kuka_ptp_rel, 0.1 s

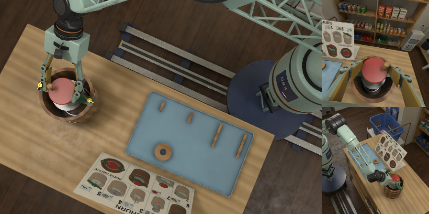R joints 30 50 84 59 51 64, 972 -280 269, 48 49 -73, 71 -70 0, 98. Torso joints 215. Base. Camera 738 70 1506, -6 -13 -99, -93 37 1

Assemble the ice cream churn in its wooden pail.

PTP_REL {A1 0.03, A2 0.18, A3 0.04, A4 0.14, A5 -0.09, A6 -0.25}
GRIP(88.0)
